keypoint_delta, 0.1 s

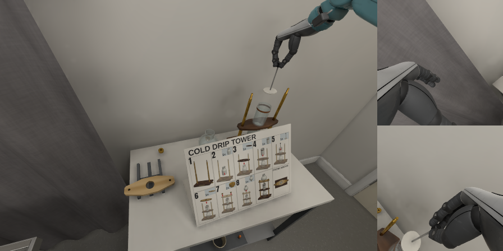R 319 203 556, 0 100 -1, -45 0 89, 4, tips 15 35 124, 24 52 126, 6 56 125. L -398 -32 205, 0 100 0, 26 0 -97, 96, tips 15 12 123, 21 -106 124, 4 -106 125. Base. Head -15 42. Camera 652, 0 67 74, 100 0 0

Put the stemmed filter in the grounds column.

R509544509497500506503500499t500513495i498494498m500493497 L500500500 B500500500 E501500
